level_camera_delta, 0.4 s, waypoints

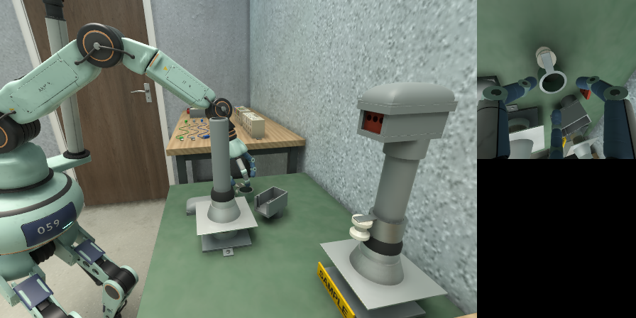R 11 340 708, 31 94 -9, 91 -33 -26, 71, tips 0 -44 147, 38 22 146, -38 22 146. Base. Camera 418, -1 35 94, 100 2 0

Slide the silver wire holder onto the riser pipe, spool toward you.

R500537500500500500501t500500499i500500500m500500500
